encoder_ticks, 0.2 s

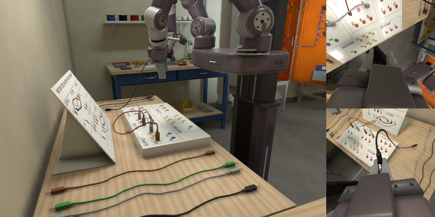R joints 66 28 17 137 -109 -50 -3, 278 -284 1069, 55 54 -64, 70 -71 0, 12. L joints -11 31 4 119 40 43 -52, 356 30 1076, -23 -40 -89, -43 -77 46, 40. Torso joints 832. Base. Camera 635 876 1210, -29 -90 -31, -95 32 -3
2800,2364,2241,3612,808,1483,2019,12,1921,2401,2089,3402,2503,2538,1459,40,832,0,0,2048

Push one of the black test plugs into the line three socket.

2667,2311,2406,3578,950,1479,1920,0,1914,2416,2039,3440,2557,2582,1425,40,834,0,0,2048
